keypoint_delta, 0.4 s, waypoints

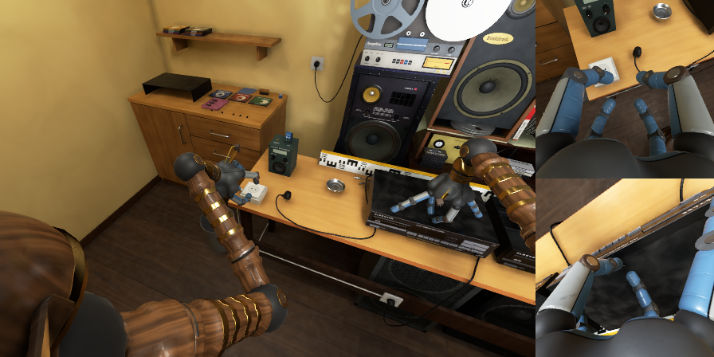R 609 687 579, 0 100 0, 9 0 100, 18, tips 0 -19 179, 146 0 157, 0 19 179, -146 0 157. L -83 616 668, 48 71 52, 86 -50 -11, 62, tips 0 41 179, 40 0 178, 0 -40 179, -41 0 179. Camera 813, 0 66 75, 100 0 0

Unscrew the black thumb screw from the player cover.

R501502500473500513524500487t500500500i500500500m500500500r500500500 L500500500504497499496502500t500501500i500500500m501499500r500500500
